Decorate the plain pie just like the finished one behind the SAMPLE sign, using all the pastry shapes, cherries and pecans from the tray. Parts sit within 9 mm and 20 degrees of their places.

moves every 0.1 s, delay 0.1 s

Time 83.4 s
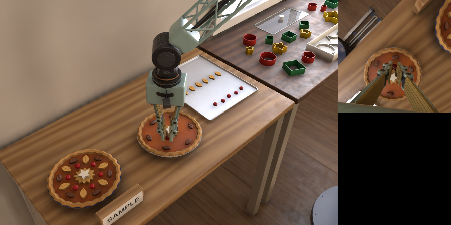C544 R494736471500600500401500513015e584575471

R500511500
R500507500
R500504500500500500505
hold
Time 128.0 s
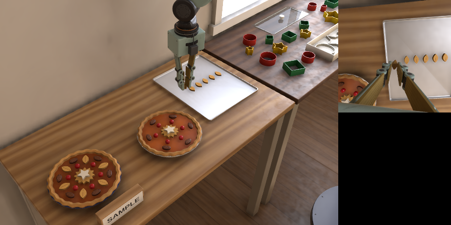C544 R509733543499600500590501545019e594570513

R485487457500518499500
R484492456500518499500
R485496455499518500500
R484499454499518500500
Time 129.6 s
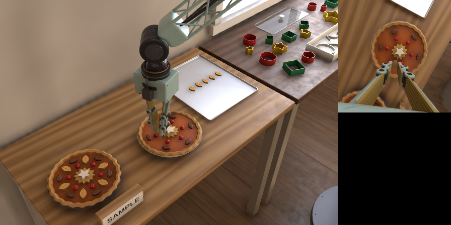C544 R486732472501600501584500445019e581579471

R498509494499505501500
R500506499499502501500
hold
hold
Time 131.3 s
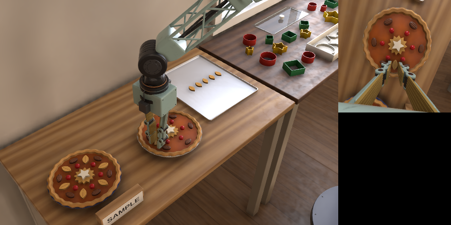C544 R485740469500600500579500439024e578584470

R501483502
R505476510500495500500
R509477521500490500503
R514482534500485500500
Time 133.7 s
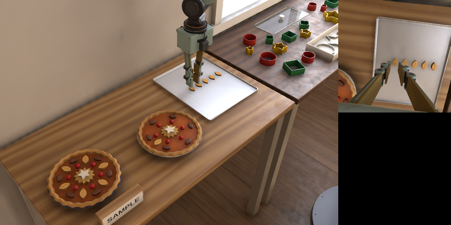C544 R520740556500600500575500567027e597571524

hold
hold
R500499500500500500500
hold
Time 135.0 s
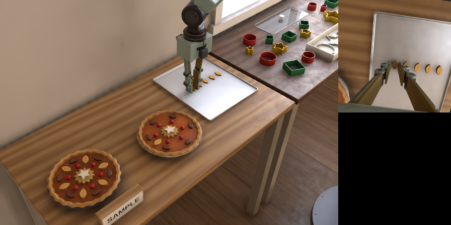C544 R519747556500600500575500566027e594576525

R500501500500500500490
hold
hold
hold
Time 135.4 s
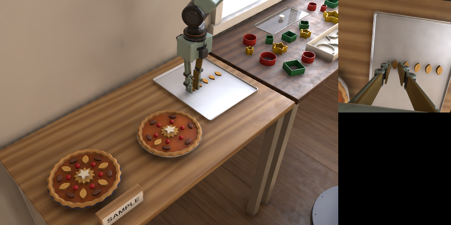C544 R519747556500600500575500566020e594576525

hold
hold
R500491500
R500481499
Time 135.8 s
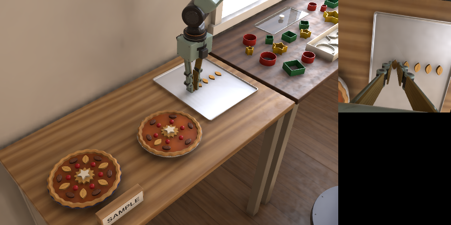C544 R519747556500600500575500566019e594575524

R499470493500502500500
R497466485500503500500
R493467470500504499500
R491473457500505499500
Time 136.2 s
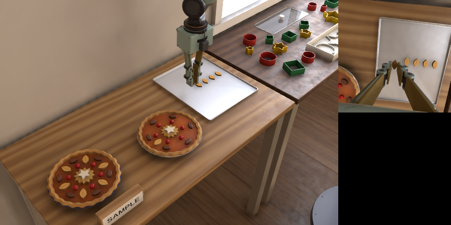C544 R518733550499600500577501563019e598567519

R489484448500505499500
R490490445500505499500
R489495444499505499500
R488498444499505500500
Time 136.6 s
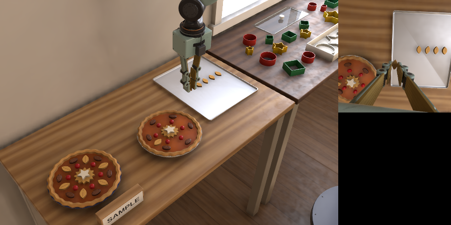C544 R514728527500600501582499557019e597562504

R488500444499505500500
R489500443499505500500
R489500444499505500500
R489500444498505500500
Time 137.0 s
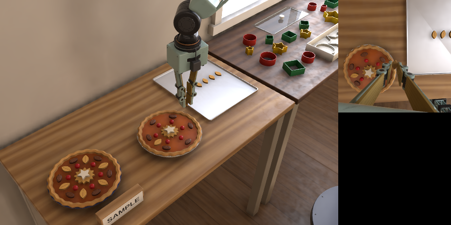C544 R510728504500600502586499551019e594562490

R489501444498506500500
R489503445498505500500
R489505446499505500500
R489507450499505500500
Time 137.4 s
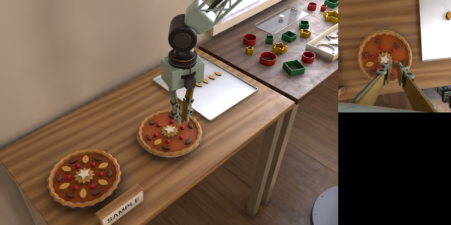C544 R506729481501600501590499544019e592564477

R491510458499505501500
R493511469498504501500
R497511482
R498510492498501501500
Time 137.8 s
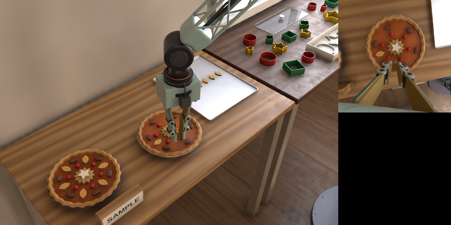C544 R503733467501600501592499539019e589568468

R500506498499501501500
hold
hold
hold
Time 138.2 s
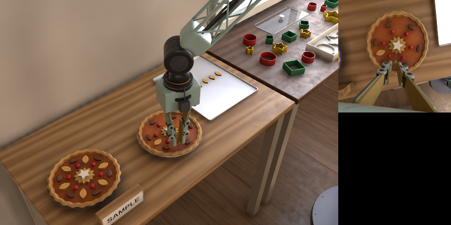C544 R503735467500600500592500538019e588568468

R500504500
R500509500
R500512500
R499511500
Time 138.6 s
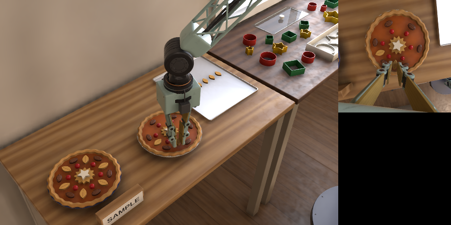C544 R503738467500600500592500538019e587570469

R499508500
R500505500500500500505
hold
hold
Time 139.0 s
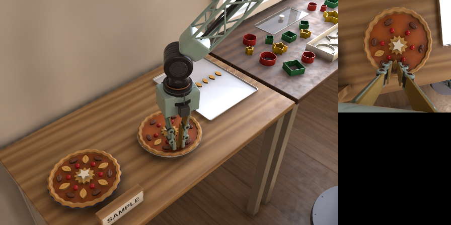C544 R503740467500600500592500538020e586571468

hold
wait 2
R500492500
R500483502
R503476512500498500500
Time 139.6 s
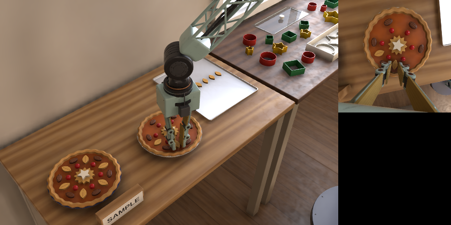C544 R503738467500600500592500538024e587569469

R506477524500496500503
R510482539500495500500
R513488548500494499500
R514494553500494499500
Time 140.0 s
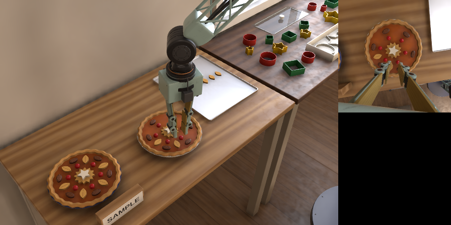C544 R506729478499600500590501543027e592563477

R514496553500494499500
R514498553500494499500
R514500553501494499500
R514500554501494500500
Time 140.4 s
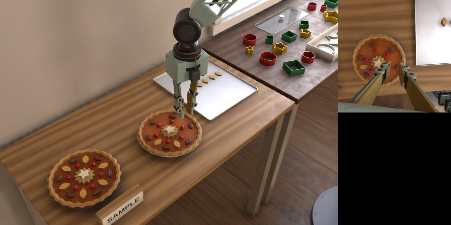C544 R511728500500600499586501551027e596561491

R514499553501493500500
R514499554501493500500
R514500553501494499500
R515501553501494499500
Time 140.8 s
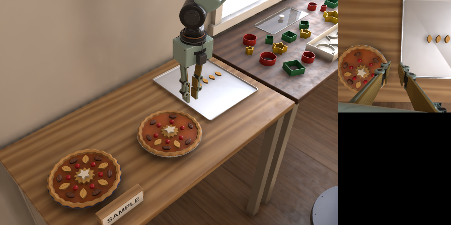C544 R517728523499600499580501560027e599560505

R514502553502494499500
R514504552502494500500
R513506552502494500500
R513511550501493500500
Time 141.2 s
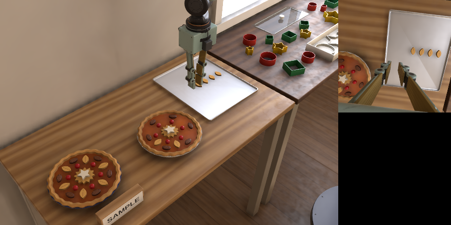C544 R522729545500600499575501566027e602562518

R511516545501493500500
R509521533501494500500
R506522521502496500500
R503518510502497500500
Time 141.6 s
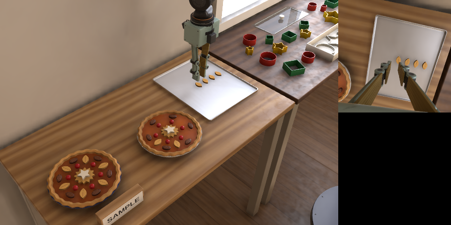C544 R526736561500600498568501573027e601568528

R501513504
R500505501
hold
hold
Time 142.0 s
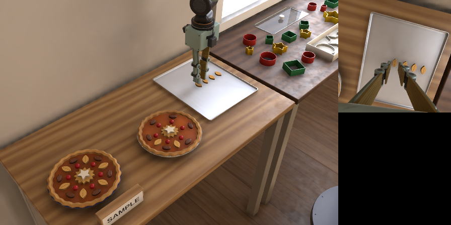C544 R527740563500600499567500574027e600570529

R500500499
hold
hold
R499508500500501500500
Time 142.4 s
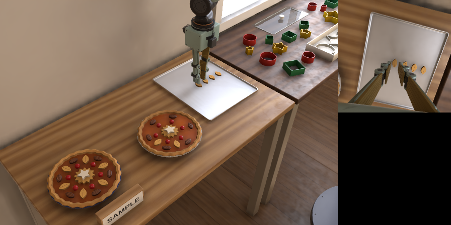C544 R527740563500600500567500574027e600570528

R499515500500502500500
R500518500
R500513500
R500507500
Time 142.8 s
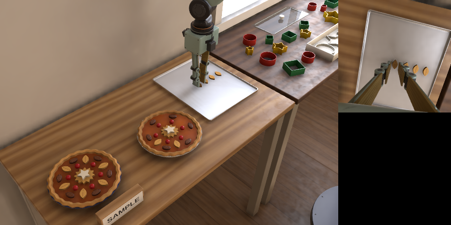C544 R527746563500600500568500573027e598574530

R500504500
R500501500
hold
hold
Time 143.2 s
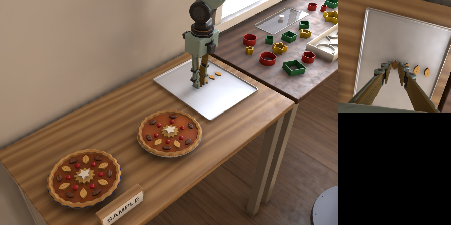C544 R527747563500600500568500573027e597574530

R500500500500500500490
hold
hold
hold
hold
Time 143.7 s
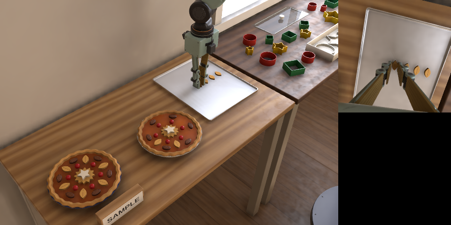C544 R527747563500600500568500573019e597574530

hold
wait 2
R500492500
R500483499
R499472494500498500500
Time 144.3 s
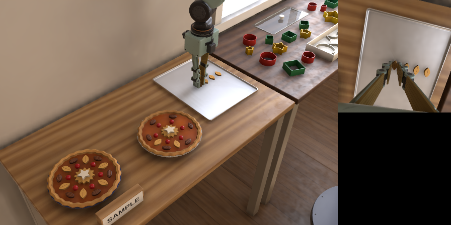C544 R527744563500600500568500573019e599572529

R498467487500495500500
R496468474500492499500
R494473462500491499500
R491482453500490499500
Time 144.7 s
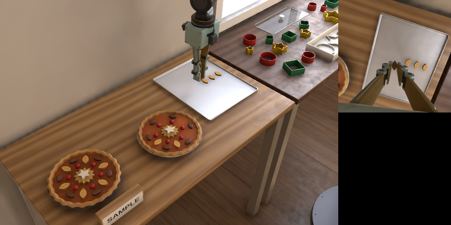C544 R525731553499600500561500579019e602563521

R491488449500490499500
R491494448499490499500
R491497448499490499500
R491499448499490500500
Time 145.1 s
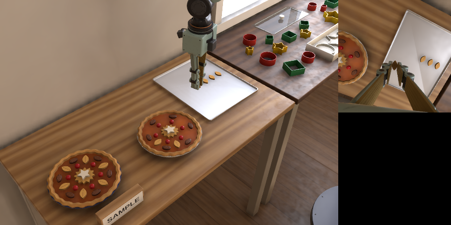C544 R522728532500600501549499587019e601559507

R491500448499490500500
R491501448499490500500
R490501448498490500500
R491501448498490500500
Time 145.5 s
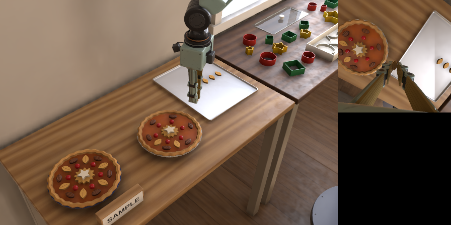C544 R518728510500600501535499594019e598558494

R491502449499490500500
R491505450499490500500
R491507453499490500500
R493510462498491500500
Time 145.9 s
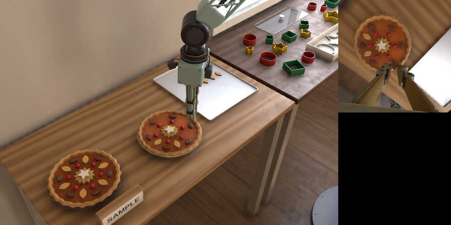C544 R515730490500600502521498598019e596559482

R495511472498493500500
R497512484498495500500
R499509493499497501500
R500505498499499501500
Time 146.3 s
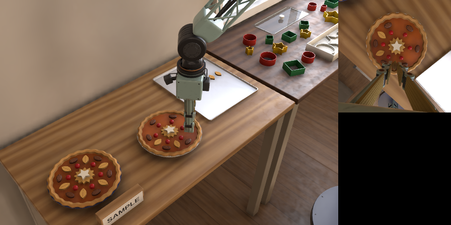C544 R513734481500600501513499599019e593562477

hold
hold
hold
R500505500
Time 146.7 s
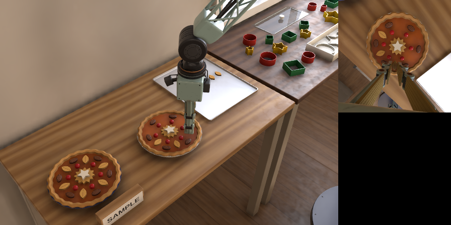C544 R514734481500600500513500599019e593562477

R500509500
R500512500
R500511500
R500508500
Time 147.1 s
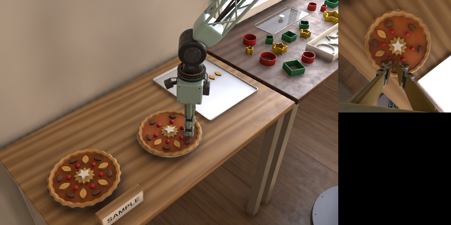C544 R514739481500600500513500599019e591565478

R500504500500500500505
hold
hold
hold
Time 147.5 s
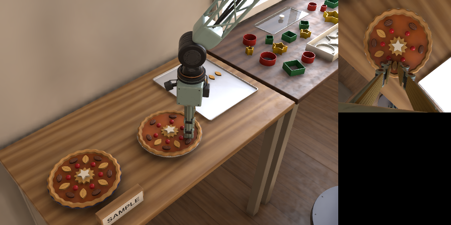C544 R514740481500600500513500599024e590566478

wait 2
R500492500
R501483502
R503476513500503500500
R506476526500507500503
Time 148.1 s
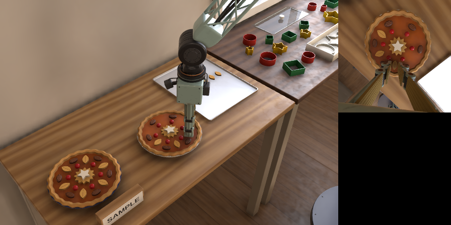C544 R514735482500600500514500599024e593562478

R510482541500510500500
R512488550500512500500
R513495555500513499500
R513497556500513499500
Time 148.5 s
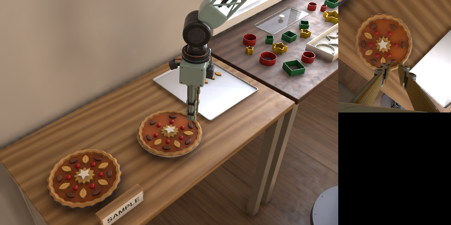C544 R518728499499600500528500596027e598557490

R513498555500513499500
R513499555501513500500
R513501556501513500500
R514500556501513500500
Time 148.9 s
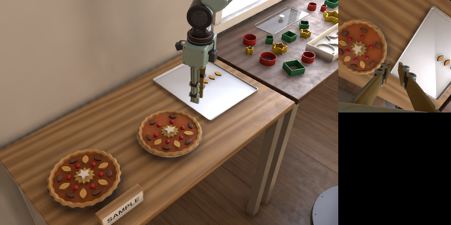C544 R523728522499600499546501589027e602557505

R513500556501514499500
R513501555502513499500
R513503555502513499500
R513506554501513500500
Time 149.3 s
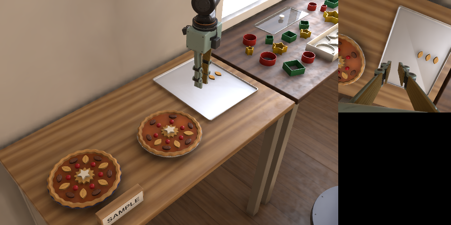C544 R528728546500600499562501578027e605559518

R512512552501513500500
R511516547502513500500
R508521535502512500500
R506522523502510500500
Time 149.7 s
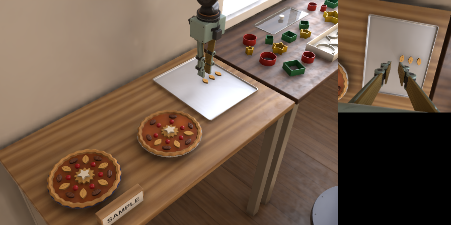C544 R533733566500600499576501565027e606565531

R502519511502507500500
R500513504502504500500
R500506500
hold
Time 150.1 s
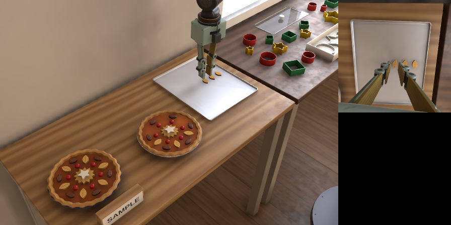C544 R533740571500600499581500558027e604568534

hold
R500500500
R500502500500501500500
R500508500500502500500
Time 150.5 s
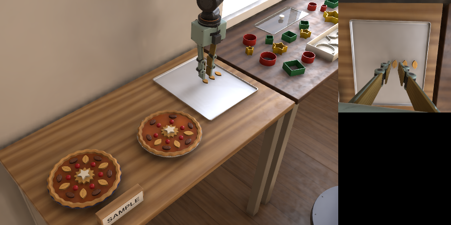C544 R534740571500600500581500558027e604568533

R500515500500503500500
R500517500
R500513500500501500500
R500508500
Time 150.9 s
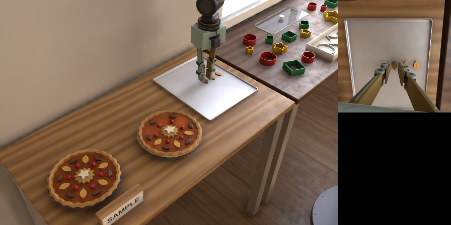C544 R534746571500600500583500555027e601572535

R500504500
hold
R500500500500500500490
hold
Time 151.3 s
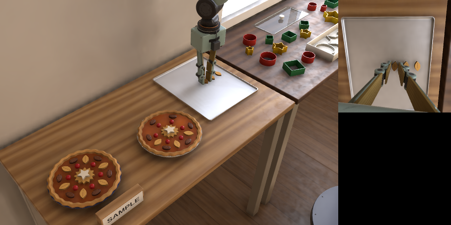C544 R534747571500600500583500555027e601573535

hold
hold
hold
hold
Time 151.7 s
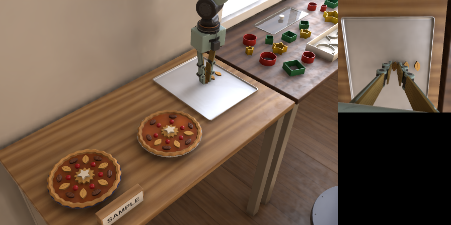C544 R534747571500600500583500555019e601573535

R500492500
R500483499500501500500
R499473495500505500500
R496470490500510500500
R491469478500515500500
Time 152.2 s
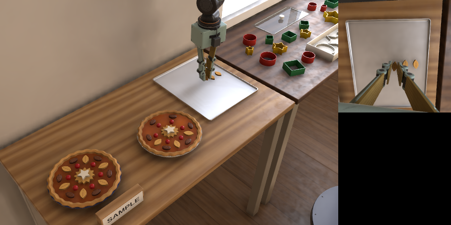C544 R533740570500600500586500551019e604566532

R487472467500518500500
R484481459500520499500
R483488455500520499500
R482494454499520499500
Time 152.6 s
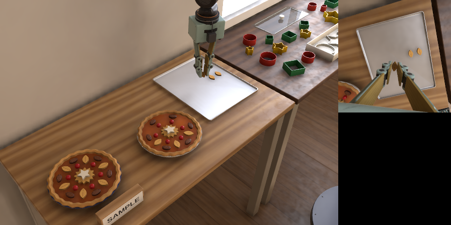C544 R528729556500600501596500527019e604561520

R483496454499519500500
R482498454499519500500
R482499453499520500500
R482500453499520500500
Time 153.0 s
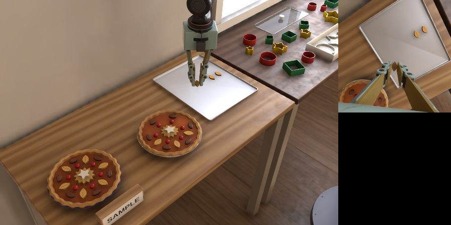C544 R521728536500600501600500499019e600560508

R482501454499519501500
R482502454499519501500
R482503454499520501500
R482505455499520500500
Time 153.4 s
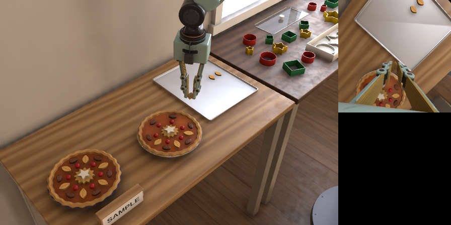C544 R514728517500600501595500470019e596562497

R484507458499519500500
R487510466499517501500
R490512475499515501500
R495510486499511501500
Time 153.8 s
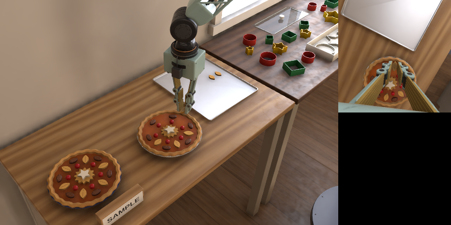C544 R508732501501600501584500446019e591566488

R498509494499506501500
R500505499
hold
hold
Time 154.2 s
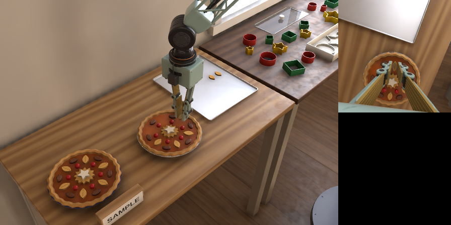C544 R507735498500600501579500439019e590567487

R500500500499500500500
hold
hold
R500504500
